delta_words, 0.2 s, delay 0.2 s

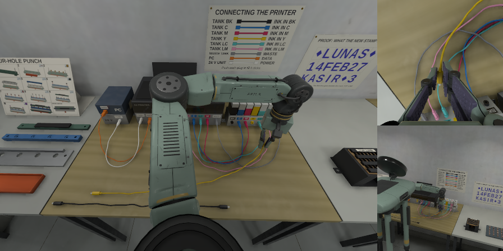R 307 486 385, 0 100 -1, -92 0 39, 11. Base. Head 0 45. Camera 570, 0 71 71, 100 0 0

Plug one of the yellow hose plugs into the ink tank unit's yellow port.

R right 12 down 17 away 105 ccw 21 close 11
